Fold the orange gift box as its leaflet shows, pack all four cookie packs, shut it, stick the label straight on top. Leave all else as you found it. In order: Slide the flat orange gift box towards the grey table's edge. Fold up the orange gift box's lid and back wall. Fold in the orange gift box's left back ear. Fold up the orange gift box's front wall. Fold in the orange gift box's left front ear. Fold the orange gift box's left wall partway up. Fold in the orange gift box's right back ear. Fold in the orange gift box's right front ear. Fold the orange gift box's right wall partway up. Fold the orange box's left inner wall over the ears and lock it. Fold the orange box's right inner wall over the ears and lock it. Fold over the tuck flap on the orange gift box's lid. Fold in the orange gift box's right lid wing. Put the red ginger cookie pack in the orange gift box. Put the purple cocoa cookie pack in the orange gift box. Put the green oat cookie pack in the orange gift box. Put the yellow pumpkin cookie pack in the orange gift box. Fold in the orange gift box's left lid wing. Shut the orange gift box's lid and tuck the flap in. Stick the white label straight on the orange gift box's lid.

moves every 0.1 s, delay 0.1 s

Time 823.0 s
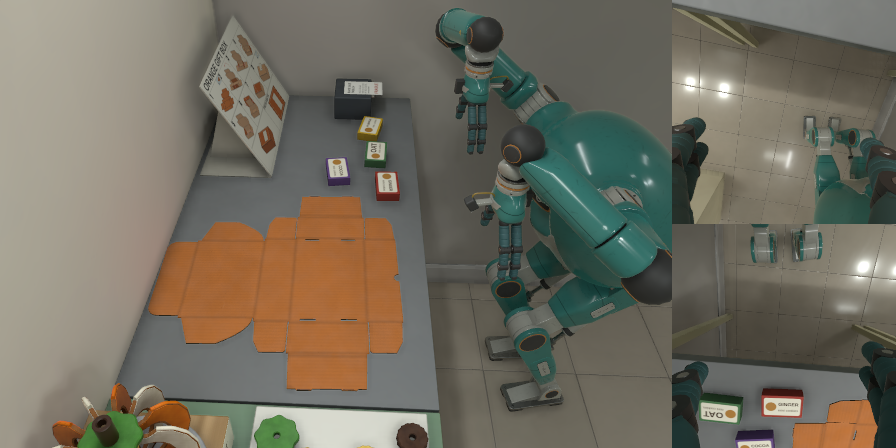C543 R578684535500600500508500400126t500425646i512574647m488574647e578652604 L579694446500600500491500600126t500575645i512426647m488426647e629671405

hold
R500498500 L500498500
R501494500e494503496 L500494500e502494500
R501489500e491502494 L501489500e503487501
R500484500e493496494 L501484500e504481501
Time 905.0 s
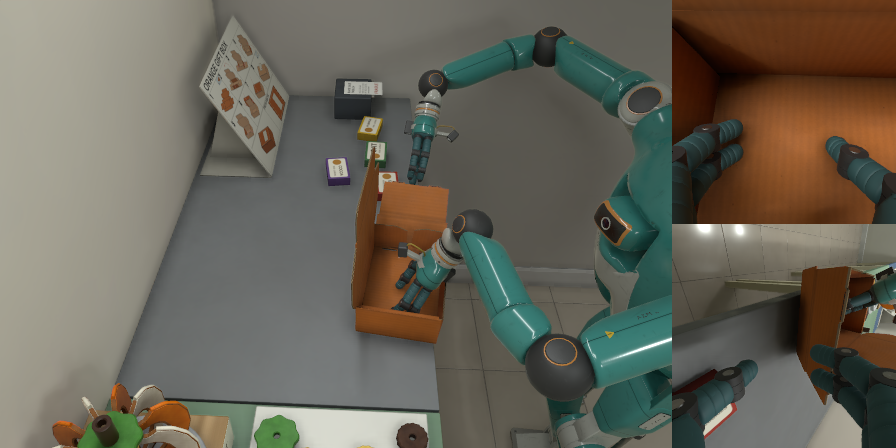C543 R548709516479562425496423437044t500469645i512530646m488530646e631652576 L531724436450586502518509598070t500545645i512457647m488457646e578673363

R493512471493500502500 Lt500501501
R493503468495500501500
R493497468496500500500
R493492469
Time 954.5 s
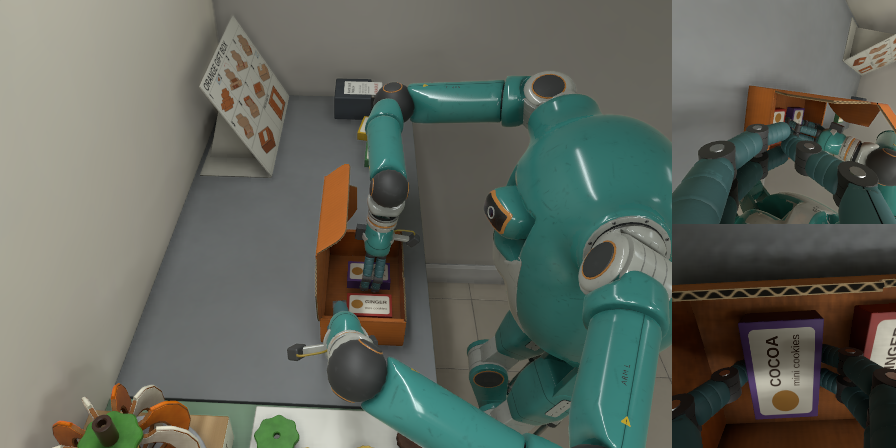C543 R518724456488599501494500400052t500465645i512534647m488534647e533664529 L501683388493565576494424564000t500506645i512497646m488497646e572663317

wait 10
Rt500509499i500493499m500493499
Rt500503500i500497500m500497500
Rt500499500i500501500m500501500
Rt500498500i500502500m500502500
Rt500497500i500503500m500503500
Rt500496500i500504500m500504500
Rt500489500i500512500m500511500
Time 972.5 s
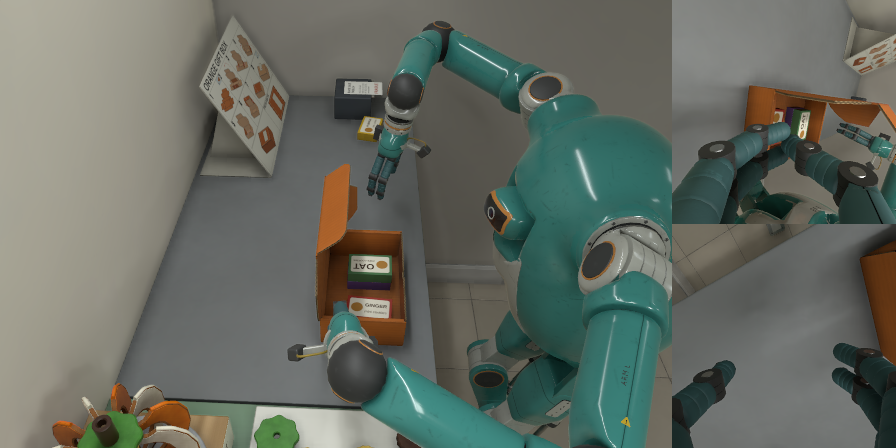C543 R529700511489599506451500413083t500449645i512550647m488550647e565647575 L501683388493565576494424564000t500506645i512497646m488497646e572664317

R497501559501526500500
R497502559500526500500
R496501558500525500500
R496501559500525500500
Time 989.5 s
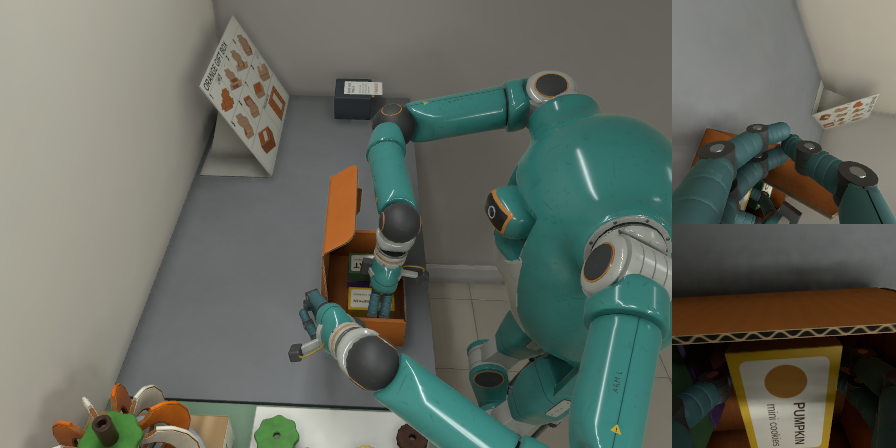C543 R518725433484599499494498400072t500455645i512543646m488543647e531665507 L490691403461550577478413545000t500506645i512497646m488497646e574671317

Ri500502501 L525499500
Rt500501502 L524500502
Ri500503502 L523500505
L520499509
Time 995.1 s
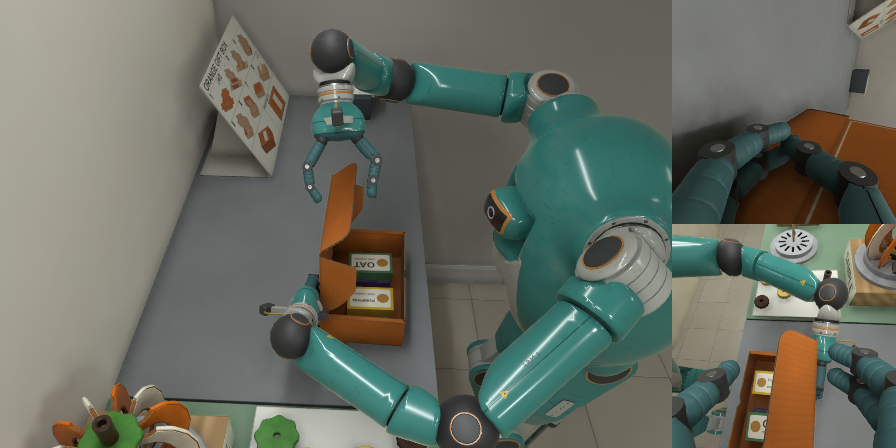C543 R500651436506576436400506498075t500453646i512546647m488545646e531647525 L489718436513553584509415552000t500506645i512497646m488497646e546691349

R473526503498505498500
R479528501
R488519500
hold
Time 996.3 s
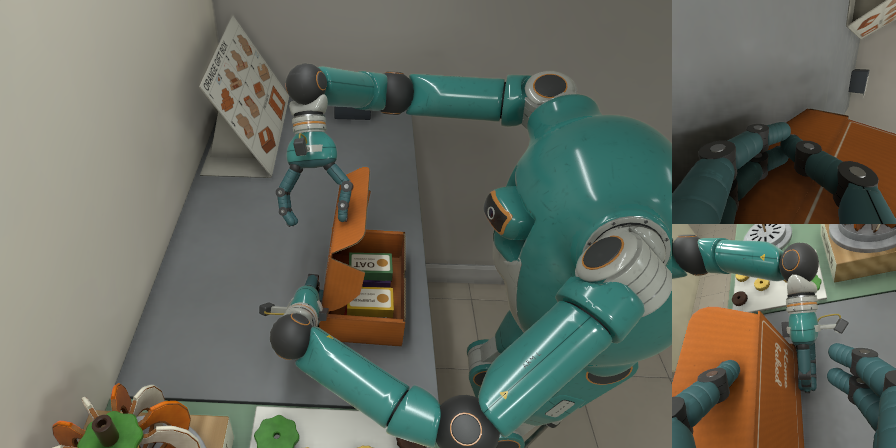C543 R492668439509576436402519509075t500453646i512546647m488545646e532656527 L489718436513553584509415552000t500506645i512497646m488497646e546691349

R526519496507497488500
R526519496507497489500
R526519497507497490500
R525520497507497491500t500500499
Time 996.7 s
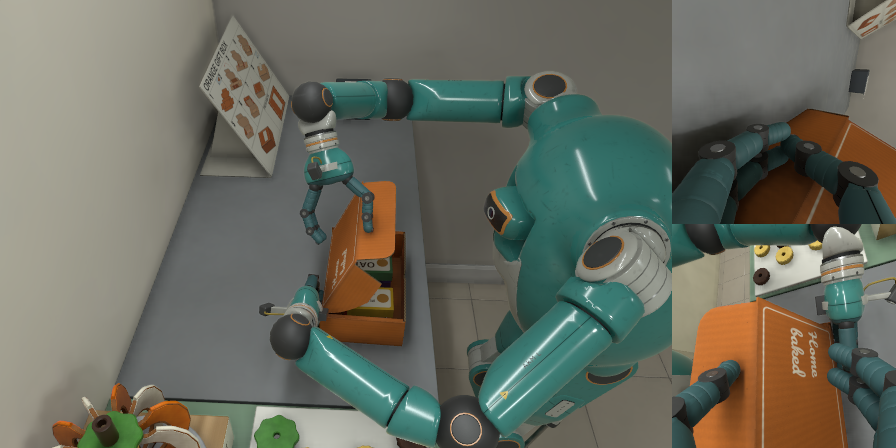C543 R504676438525579444407536509075t500453646i512546647m488545646e532658524 L489718436513553584509415552000t500506645i512497646m488497646e546691349

R525520496507497492500
R524518496507497501500
R522516497508497513500
R521516498509497520500
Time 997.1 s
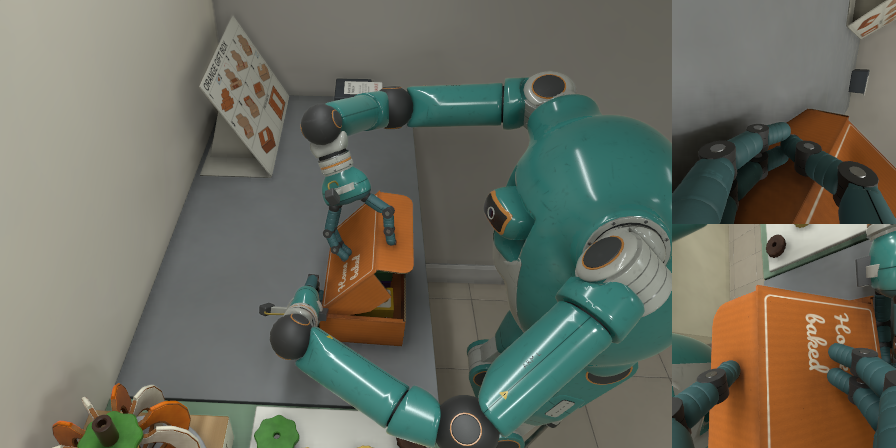C543 R515684437534582454410542509075t500454645i512546647m488545646e532662523 L489718436513553584509415552000t500506645i512497646m488497646e546691349

R519516498509498522500t500500501
R515517498508499522500
R510516498506499521500
R504514499504500519500
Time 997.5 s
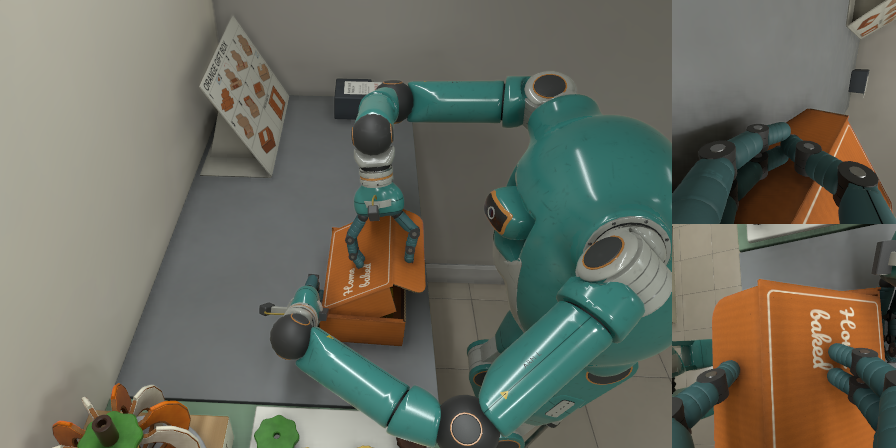C543 R523691436507594467401511510075t500453645i512546647m488545646e532659525 L489718436513553584509415552000t500506645i512497646m488497646e546691349

R497511500502500515500
R489509501
R483507502500500501500t500504500
R484508502t500506500
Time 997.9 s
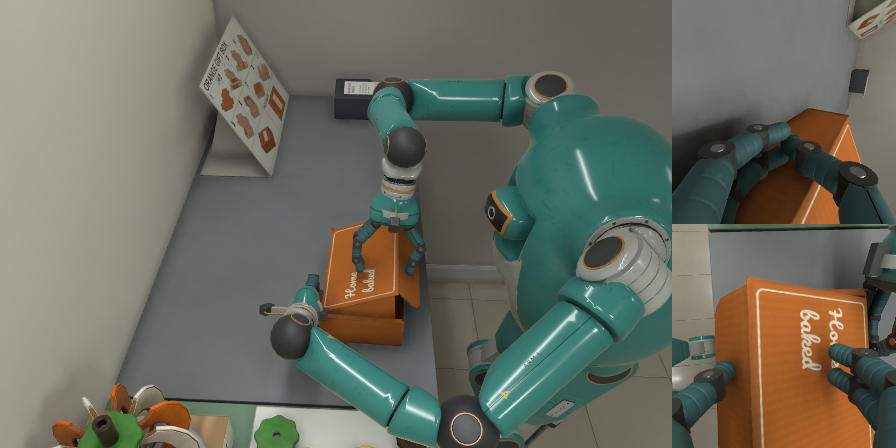C543 R522696436488595470401490509079t500449645i512546647m488545646e532659525 L489718436513553584509415552000t500506645i512497646m488497646e546691349

R488508501500501501500t500509500
R492506501t500511500 L501500500500500499500
R494505501t500514501
Rt500516501
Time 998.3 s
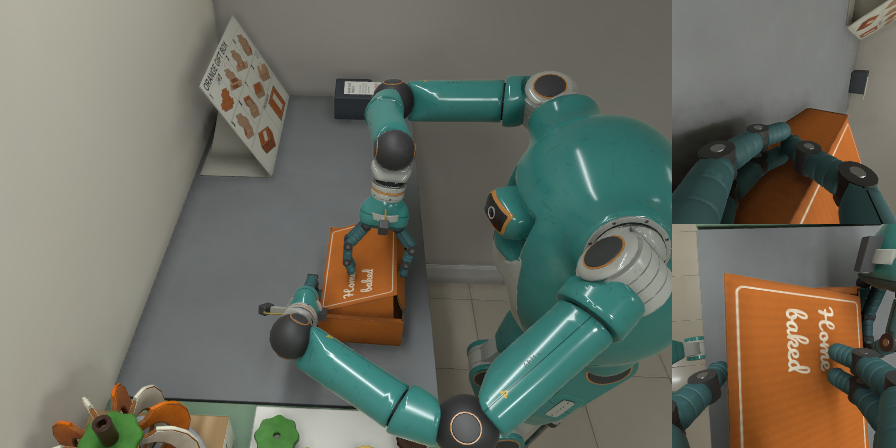C543 R518698436488595470401491509083t500445645i512546647m488545646e532660526 L488718436513553584509415552000t500506645i512497646m488497646e546691350

Rt500517501
Rt500518501
Rt500519501
R495503501501500501500t500520501
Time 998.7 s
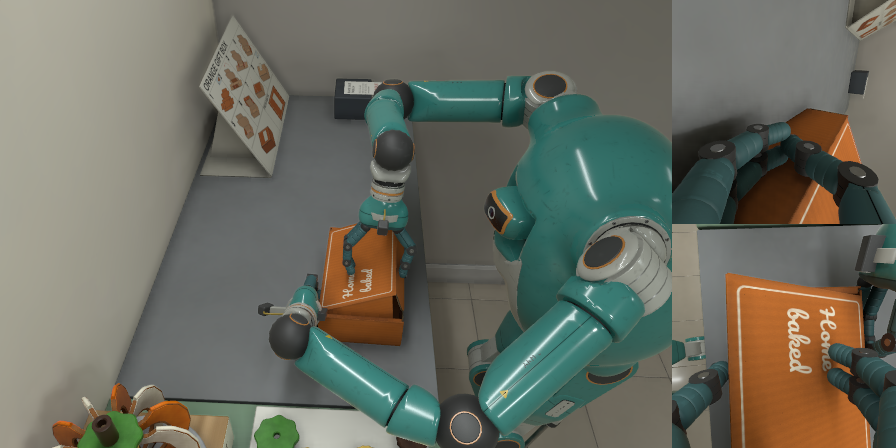C543 R518698436489595470401491509082t500446645i512546647m488545646e532660526 L488718436513553584508415552000t500506645i512497646m488497646e546691350

R496500501500500499500t500521500
R496497501500500497500t500521500
R497494501500500496500t500518499
R497495501500500496500t500514499
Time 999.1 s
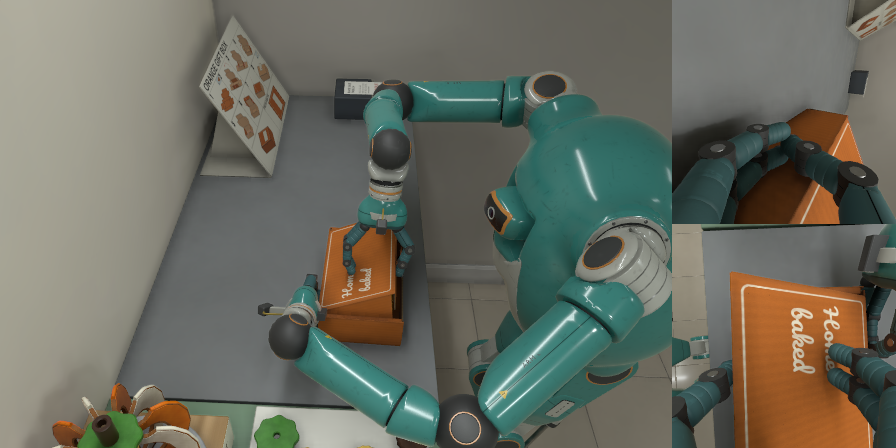C543 R519697436492595470401495509073t500455646i512546647m488545646e532660525 L488718436513553584508415552000t500506645i512497646m488497646e546691350

R495499501500501495500e500497500
R494503501500501496500t500509499
R496506501500500499500t500507499
R498507501500500502500t500506499 L503501500
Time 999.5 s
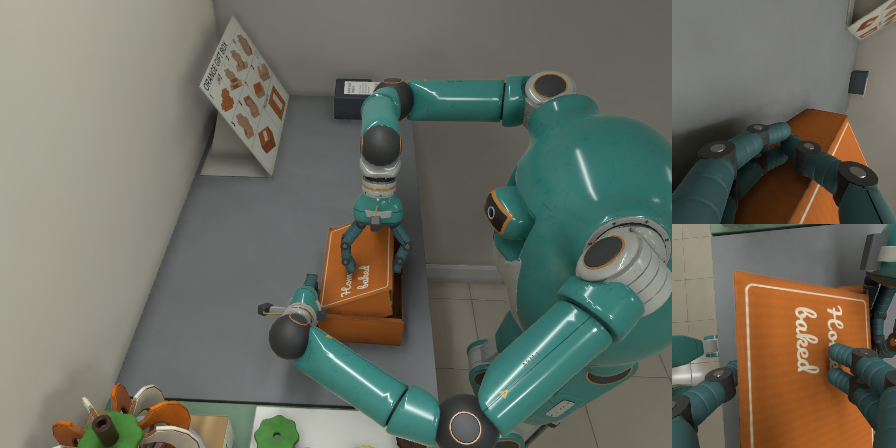C543 R518696436499595469400502509069t500459646i512546647m488545646e532659525 L488717436513553584508415552000t500506645i512497646m488496646e546691350

R498505501t500505499
Rt500505500
Rt500505500
Rt500505500
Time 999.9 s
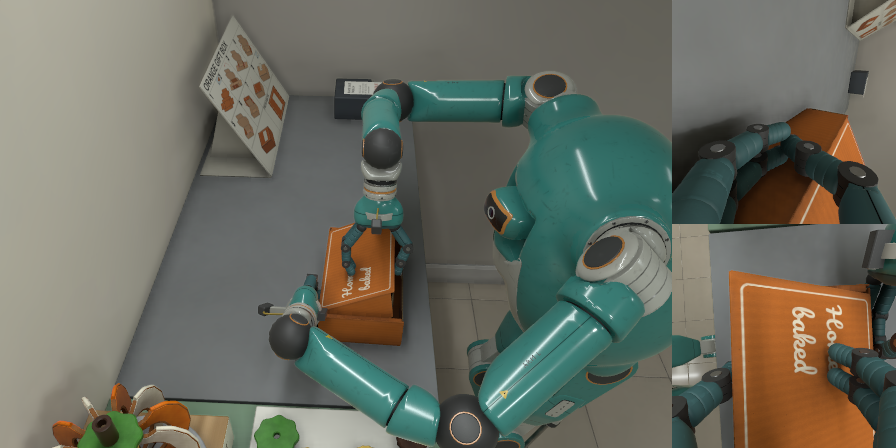C543 R519698436497595469400500509071t500457645i512546647m488545646e532659525 L488718436513553584508415552000t500506645i512497646m488497646e546691350

Rt500505500
Rt500505500
Rt500505500
Rt500505500
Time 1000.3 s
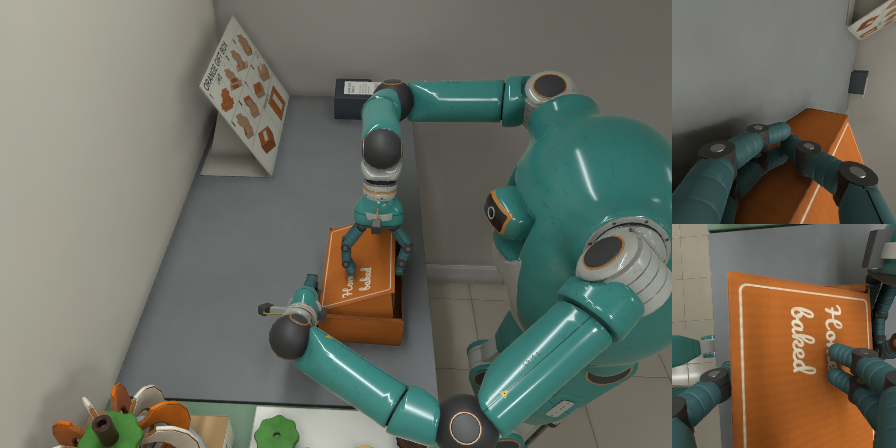C543 R518698436497595469400500509073t500455646i512546647m488545646e532659525 L488718436513553584508415552000t500506645i512497646m488497646e546691350

Rt500505500
hold
hold
hold
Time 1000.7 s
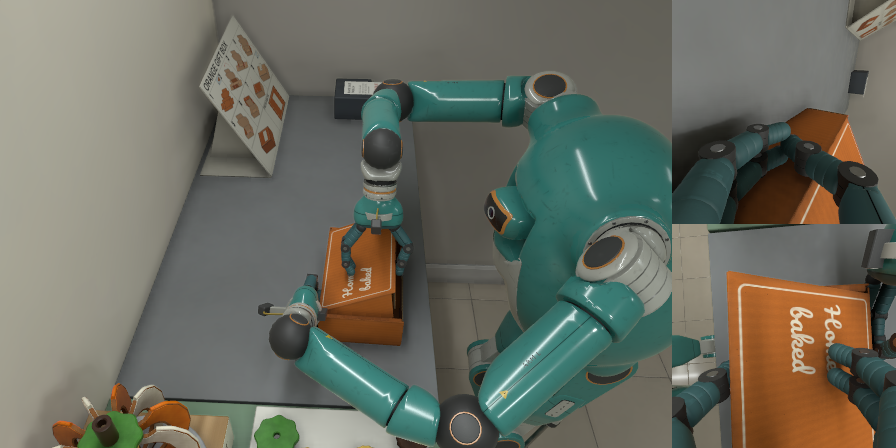C543 R518698436497595469400500509075t500454646i512546647m488545646e532660525 L488718436513553584508415552000t500506645i512497646m488497646e546691350

R501504500500500502500
R504508500500500504500
R506510500501500505500
R508509499501500506500
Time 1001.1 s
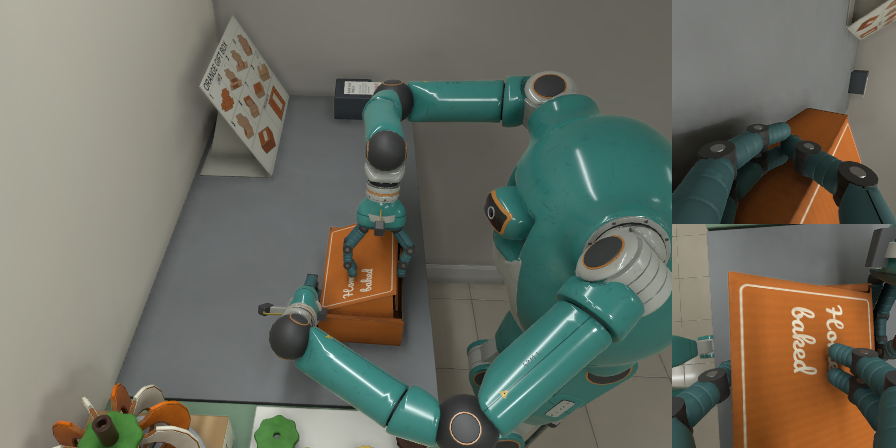C543 R520699436495595469400497509075t500453646i512546647m488545646e532660526 L488718436513553584508415552000t500506645i512497646m488497646e546691350

R509508499501500507500
R510508500500500506500
R508509500500500500500t500503500m500497501
R506510500499500493500m500495501
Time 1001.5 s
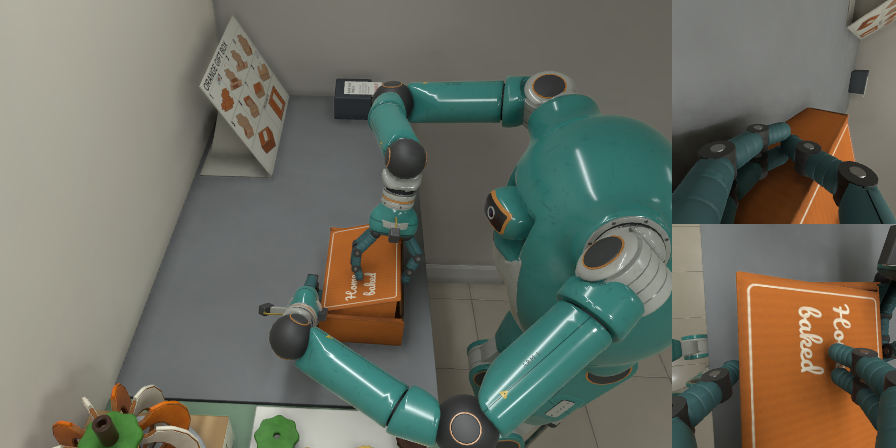C543 R523702436485594470401487508074t500457646i512546647m488549646e532661526 L489718436513553584508415552000t500506645i512497646m488497646e546691350

R505512500499500489500t500500499m500493501
R504511499499500490500t500499499m500491501
R503508499500500493500t500497500m500490501
Rt500496500m500491500
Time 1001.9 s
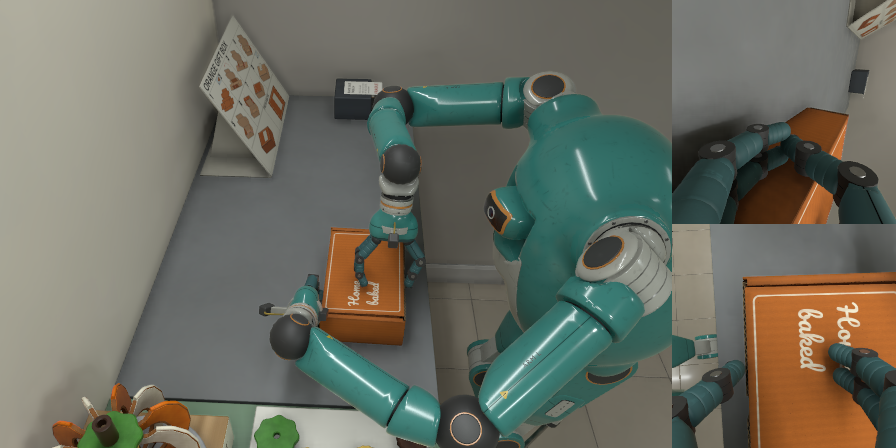C543 R525706436494595469400497509072t500458645i512546647m488549647e533665526 L489718436513553584508415552000t500506645i512497646m488497646e546691349

hold
Rt500498500m500491500
R501500501t500505500i500496500m500493500 L499497497
R500484505500500499500t500512500i500488500m500487500 L495483481t500505501i500494501m500494501
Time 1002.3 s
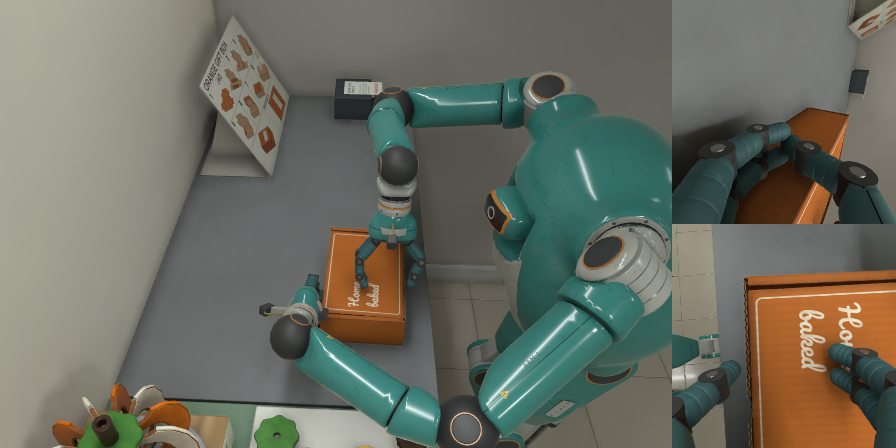C543 R525706436496595470400498509075t500454645i512546647m488547646e533665526 L489718435513553584508415552000t500506645i512497646m488497646e546691349

R496467512500501502500t500512500i500488500m500487500 L491468463500501500500t500517501i500482501m500482501
R489470527502501508500t500512500i500488500m500488500 L490462455t500522501i500475501m500475501
R484486543503501512500t500511500i500488500m500488500 L491464456498501501500t500521500i500477500m500477500
R480493551503502514500t500504500i500496500m500496500 L491467462493501504500
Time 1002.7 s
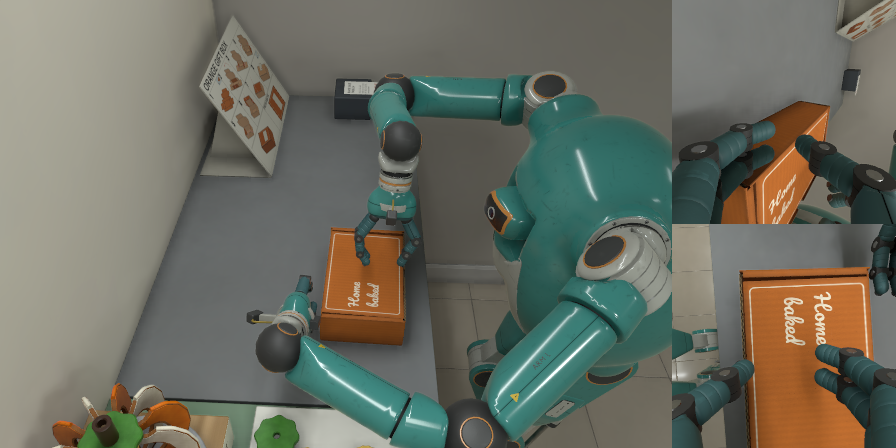C543 R522696444488595472401490510049t500467645i512533647m488533647e533659531 L485705420514553584508415552025t500522646i512480647m488480647e546684344

R479494552504502515500t500504499i500496499m500497499e519489545 L492472471487501508500
R479495553504502516500t500503500i500497500m500497500e523489545 L494478480479501512500
R480496552504502517500t500504500i500495500m500495500e526492544 L495483486474502515500t500501500
R482498553505502517500e530495543 L496486490471502516500
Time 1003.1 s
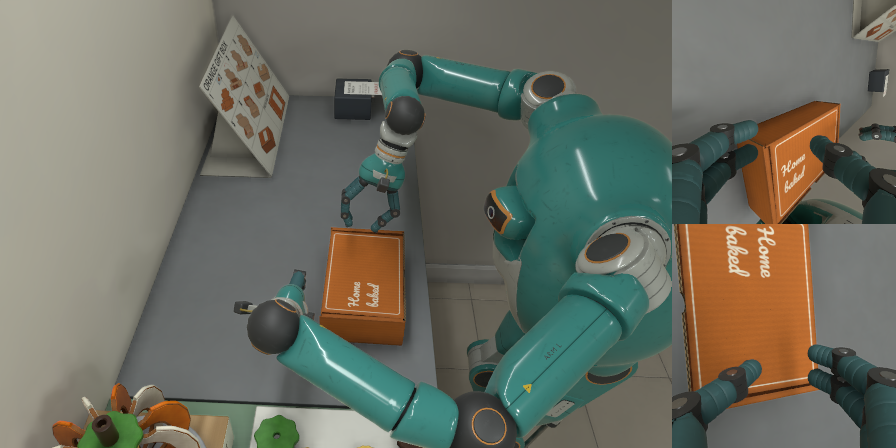C543 R513694467465591477406467511037t500473645i512527646m488527646e542654551 L482693408506572569520432570044t500531645i512470647m488470647e545671339

R482498553505502518500t500501500i500499500m500499500e534496542 L496486490471501517500
R482499553505502520500t500505499i500496499m500497499e539497541 L496486490471501518500
R483503553505502521500t500501500i500498500m500499500e543499539 L496489490471501517500
R484502553505503522500t500503500i500497500m500497500e546499536 L496486491472501517500
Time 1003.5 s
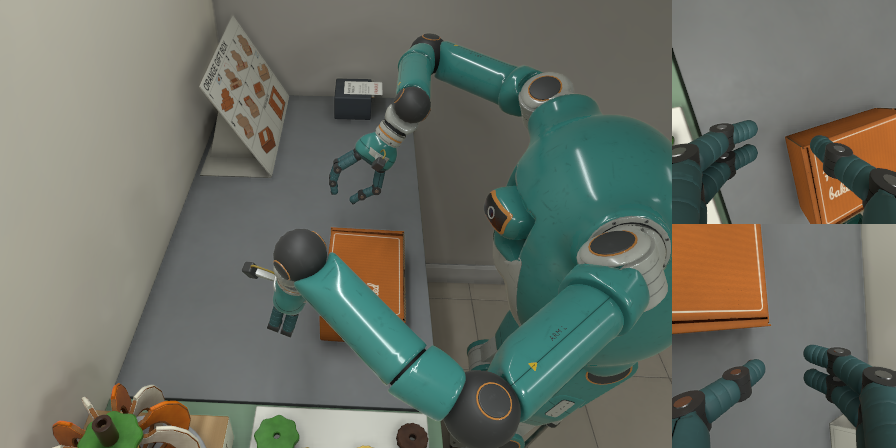C543 R505693491441579485420441510030t500476645i512524646m488524646e556653569 L480688402485594532534475591045t500531645i512470647m488470647e543658338

R485505554505503523500t500499501i500500501m500500501e549500532 L496489491474501516500
R485505555506503524500e550499528 L497493494483501510500
R486505555506503525500e548499522
R485506555506503526500e543501517
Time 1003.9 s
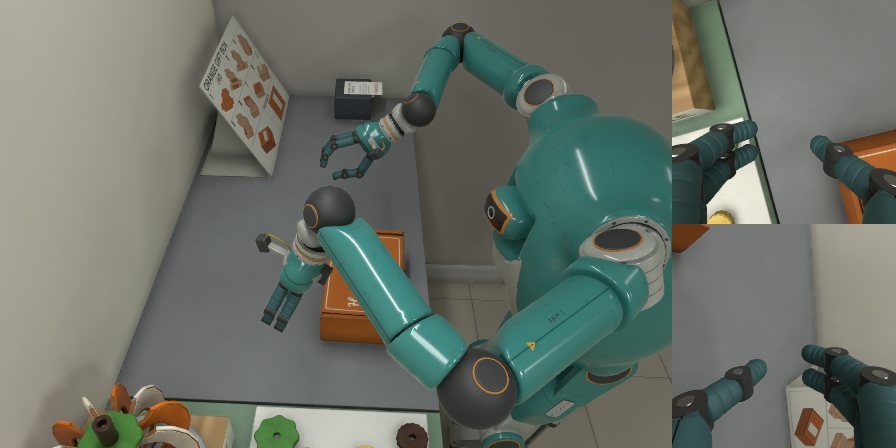C543 R498694515417555494445417507030t500476646i512523647m488523647e577652583 L478683399467594503537510592045t500531645i512470647m488470647e541650340

R487506550506503524500
R492503531504502515500
hold
hold
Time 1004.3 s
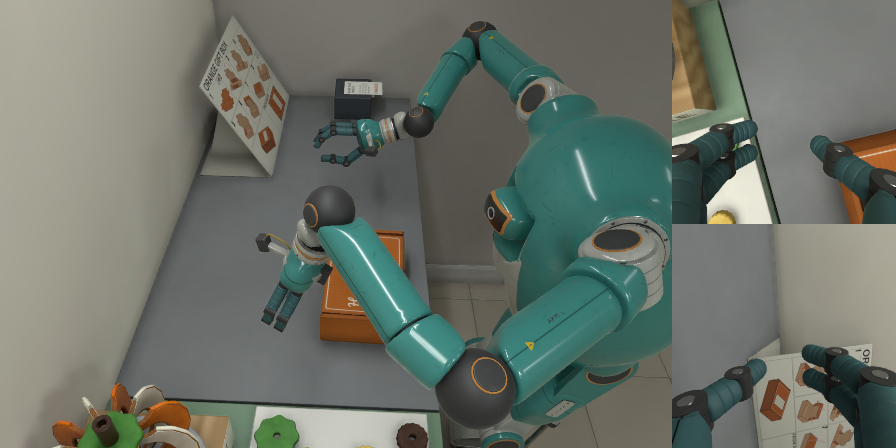C543 R494695531405531499469405502030t500476646i512523647m488523647e592653588 L478684399468595503537510592045t500531645i512470647m488470647e540650341

hold
hold
hold
B496499500
B486496500
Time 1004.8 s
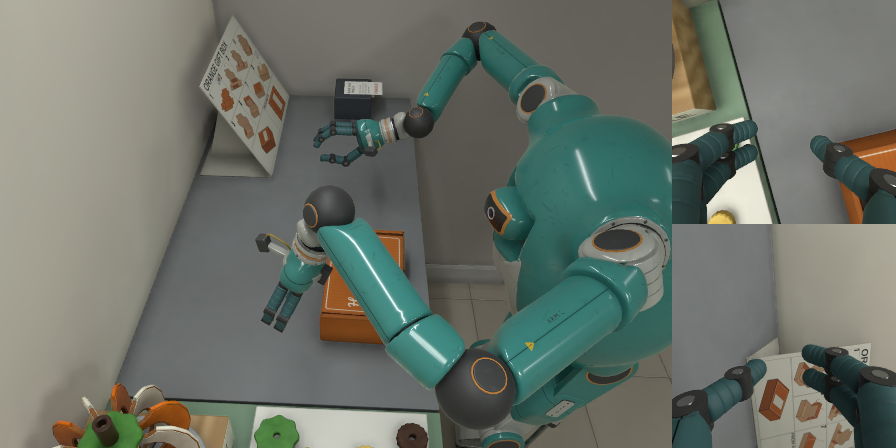C543 R494695531405531499469405502030t500476646i512523647m488523647e592653588 L478684399468595503537510592045t500531645i512470647m488470647e540650341

B472492500
B459488500
B449486500
B444485500
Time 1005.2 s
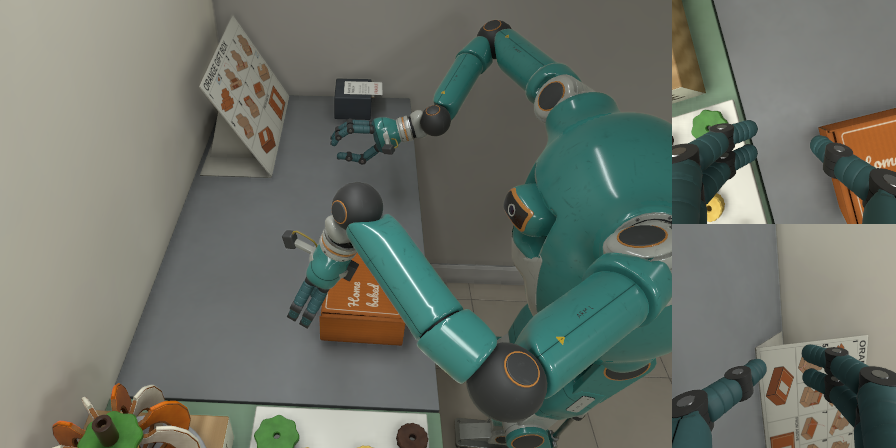C543 R507695534405531499469405502030t500476646i512523647m488523647e602653590 L491684402468595503537510592045t500531645i512470647m488470647e551650343

B446485499
R499500500 B451486499
B462489500
L498501500 B474493500
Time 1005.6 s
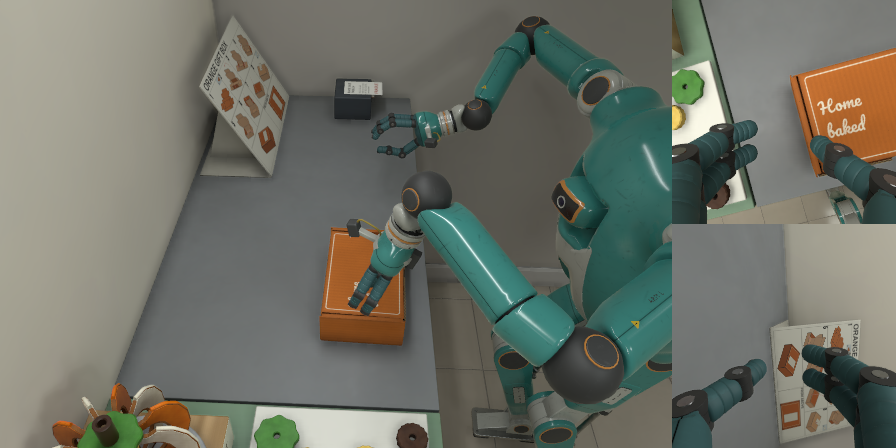C543 R531695540405530499469405502030t500476646i512523647m488523647e626653596 L515683407467595503537510592045t500531645i512470647m488470647e575650348

B489497500
hold
hold
hold
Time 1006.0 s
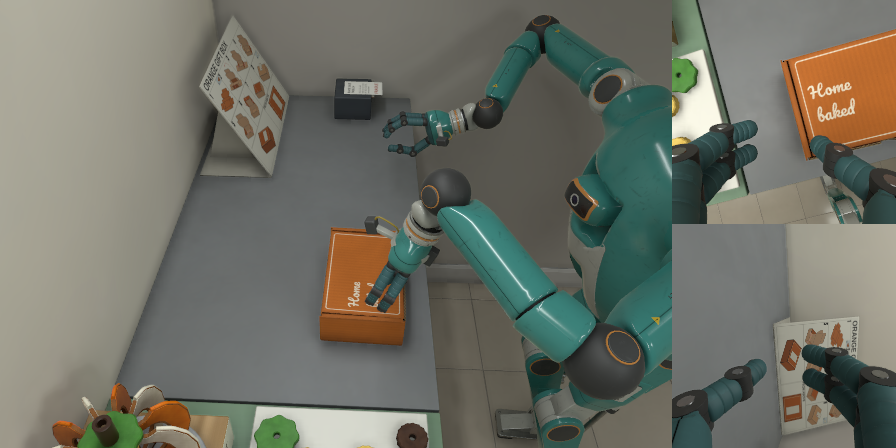C543 R535695541405531499469405502030t500476646i512523647m488523647e634653597 L519684408468595503537510592045t500531645i512470647m488470647e582650350

hold
hold
hold
hold
